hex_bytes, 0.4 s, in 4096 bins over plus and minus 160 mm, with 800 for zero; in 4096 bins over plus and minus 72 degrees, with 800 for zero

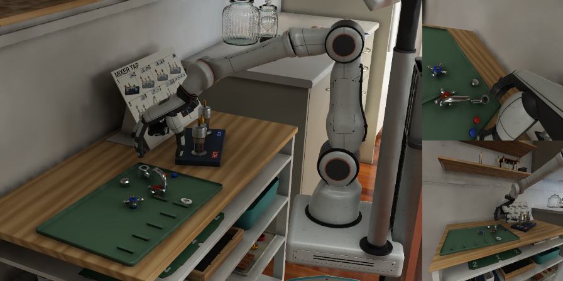R -147 763 1667, 1 100 5, -99 0 11, 94, tips 22 11 177, 34 127 178, 9 125 178, -14 57 94, -30 55 85. Base. Camera 857, 1 40 92, 100 -1 0

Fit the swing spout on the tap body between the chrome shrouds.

8328707F77D37AD6448A47FF88D8007FF7457FF7FF736801800800800800800800800800800
